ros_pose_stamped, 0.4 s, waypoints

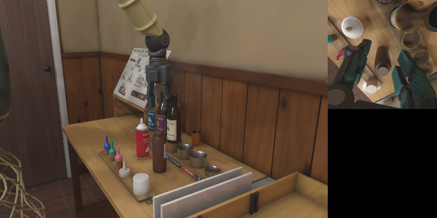R 717 -367 237, 1 0 -100, 75 -67 1, 48. Camera 363 -1266 481, 37 89 -26, 92 -39 -1
pose: {position: {x: 0.7170, y: -0.3667, z: 0.2369}, orientation: {x: 0.913, y: 0.408, z: 0.005, w: 0.002}}
gripper: {position: 0.0476}

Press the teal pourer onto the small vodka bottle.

pose: {position: {x: 0.6368, y: -0.3453, z: 0.2015}, orientation: {x: 0.857, y: 0.515, z: 0.003, w: 0.002}}
